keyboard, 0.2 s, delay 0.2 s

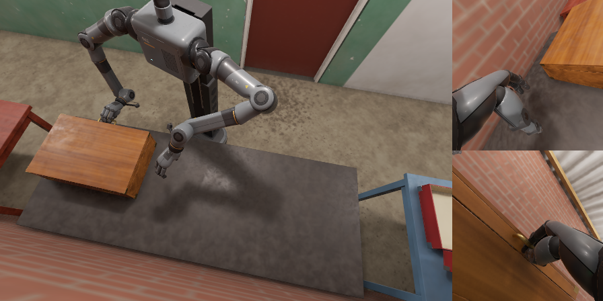R -662 1110 644, -37 44 -82, -10 -89 -44, 0, tips 15 52 120, 24 54 124, 6 57 123, -13 56 121. L -249 963 333, -2 100 -4, 71 4 71, 78, tips 17 0 124, 28 -94 125, 6 -94 125, -17 -94 121. Base. Camera 1999, 2 92 39, 100 -3 0

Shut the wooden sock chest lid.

R> thumb -4 -16 9 index 1 13 5 middle 0 6 2 ring 0 2 0
